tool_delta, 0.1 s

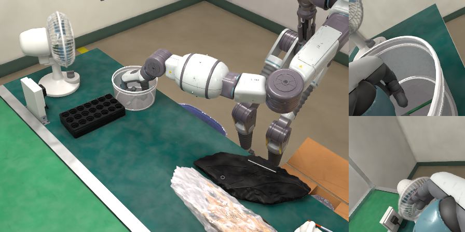R -163 537 1239, -26 60 -76, -87 20 45, 119, tips 21 -14 152, 30 130 154, 6 130 155. L -103 956 1193, -1 100 0, 90 1 -43, 5, tips 24 -40 133, 27 -76 135, 9 -55 90. Camera 961, 4 66 75, 100 -6 0

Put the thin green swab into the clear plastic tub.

L500500484500500500499t500499501i500500500m500500502
